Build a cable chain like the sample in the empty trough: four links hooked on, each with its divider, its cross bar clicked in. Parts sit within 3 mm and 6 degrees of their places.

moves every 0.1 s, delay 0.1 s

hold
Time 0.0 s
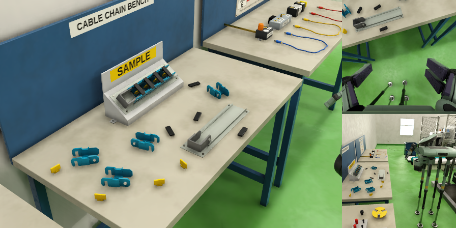C534 R640676534460587530576513564120e721692501

Re498503505
Re494507513
hold
Re497503506
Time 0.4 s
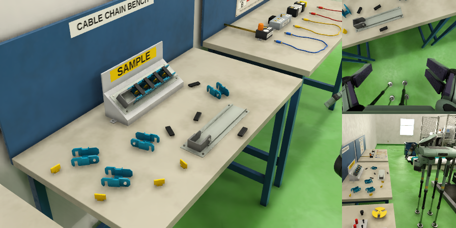C534 R640676534460587530576513564120e720693504

hold
hold
hold
B503497499
B510491498
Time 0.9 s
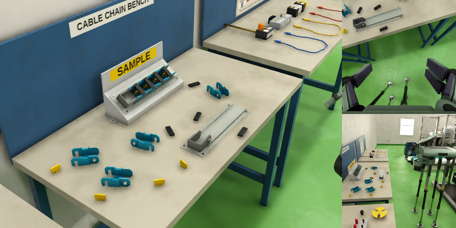C534 R640676534460587530576513564120e719694505

B518483497
B524476495
B530470494
B535466493
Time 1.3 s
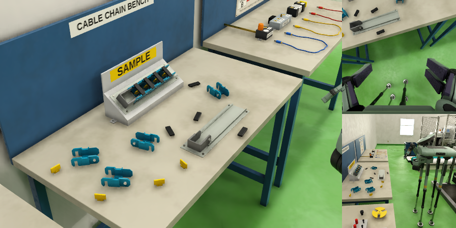C534 R640676543460587530576513563120e719694514

B538463493
B540461492
B540460492
B539461492
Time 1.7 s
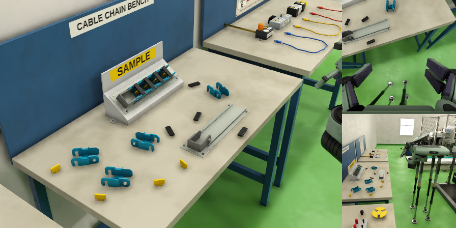C534 R641676567461587531578513562120e720694536

B536465493
B532469494
B527473495
B522478495
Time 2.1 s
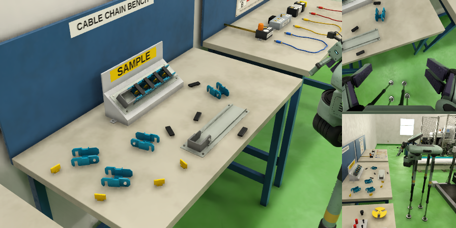C534 R643676591461587532579513560120e721694557

B516485496
B508493498
hold
hold
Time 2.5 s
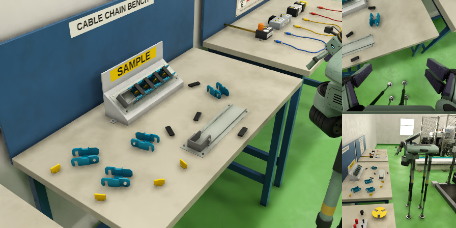C534 R645676601462587532580513559120e722694567

hold
hold
hold
hold
R489504505501500500460e504492492
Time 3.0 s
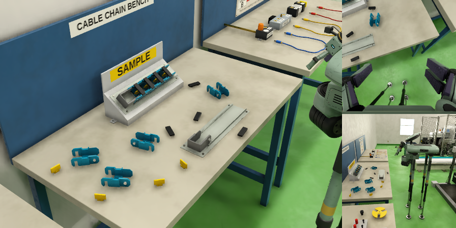C534 R645676601462587532580513559120e722694567

R477509510503501501460e505485487
R465514515505501501460e503484494
R456517519507501502460e495485510
R449520522507501503467e489488524
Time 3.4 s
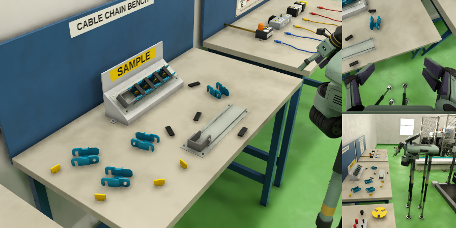C534 R636680605462585536580511559108e723689564

R446521523508501503500e485490532
R446521523508502503500e482487534
R446521523508502503500e478485536
R447520523508501503500e473486538
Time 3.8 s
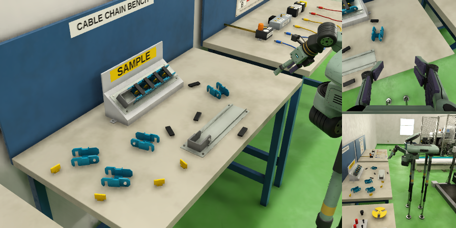C534 R613689615460580545581508558075e717682577

R447520523508501503500e468486539
R446520523508502503500
R445520523509502503500
R446520522508502503500
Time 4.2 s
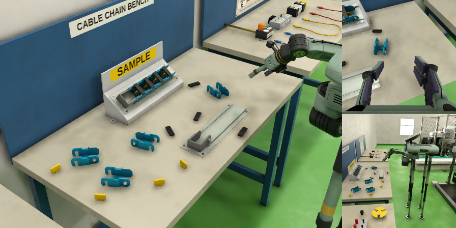C534 R590698625459573554582504557075e703676594

R448520522508502503500
R448520522508501503500
R454517519507501503500
R464513514505501503500
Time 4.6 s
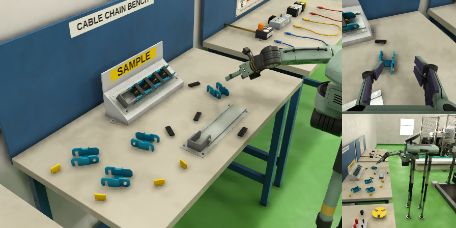C534 R568707635458566563584501555075e682674610

R476509509504501502500
R487504505
hold
hold
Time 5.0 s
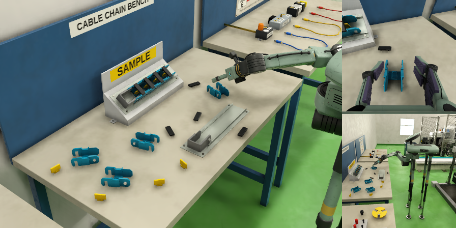C534 R556711639458561567584500553075e671676616

R500500500
Re501495499
Re501483496
Re501473493
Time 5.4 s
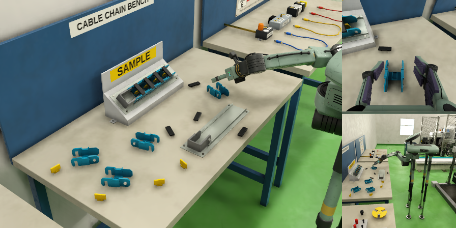C534 R556711639458561567584500554075e671675615

Re500469491
Re499468490
Re499478493
hold
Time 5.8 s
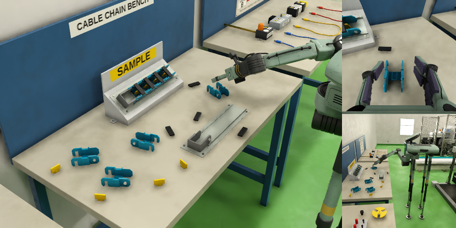C534 R556711639458561567585500553075e671663612

hold
R495503496e494511506
R490507493499500500500e489522512
R491516494
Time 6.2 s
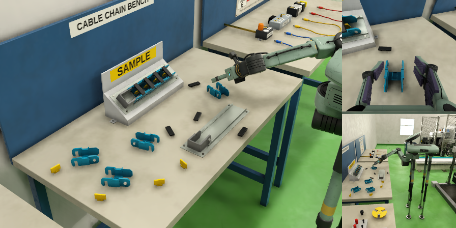C534 R556711639458561567584500554075e670662612

R497522498
R500522500
R500518500
R500511499
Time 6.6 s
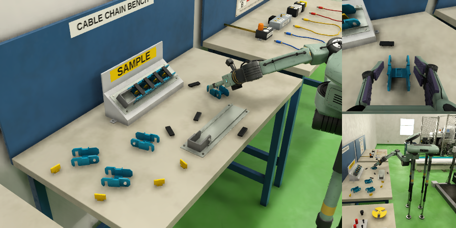C534 R553719637458561567585500553075e667670616

hold
hold
R500500500500500500471
hold
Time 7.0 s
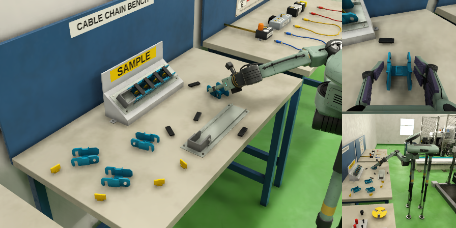C534 R553722637458561567584500554075e667671616

hold
hold
hold
hold
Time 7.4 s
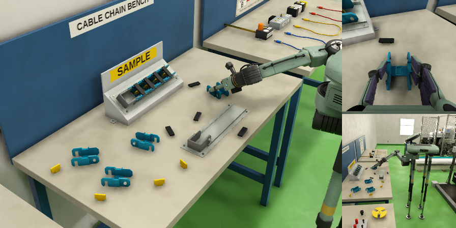C534 R553722637458561567584500554058e667671616

hold
hold
hold
hold
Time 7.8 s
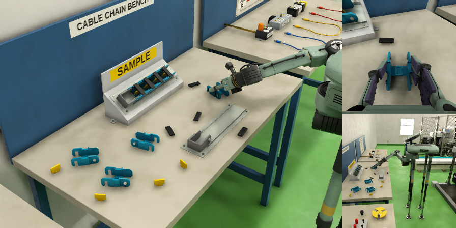C534 R553722637458561567584500554057e667671616

R500493500
R499487500501500501500
R494482497503499503500
R487478492507497505500
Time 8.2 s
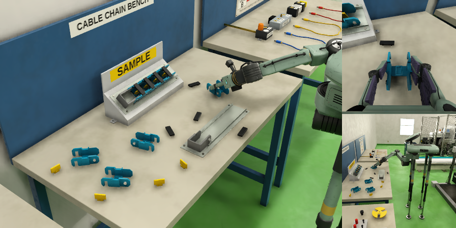C534 R553718637457560567584501554057e667670616

R480474486512496509500
R474472483515494512500
R470472480517492514500
R469473479518490515500
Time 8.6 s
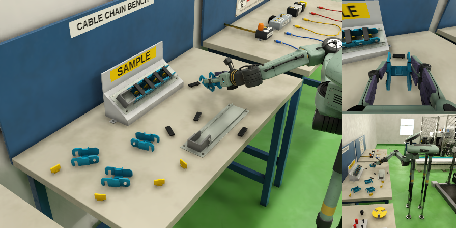C534 R544707631445540573580502560057e663670617

R471477479518488515500
R475483479516486514500
R479490478515483512500
R483496477514481510500
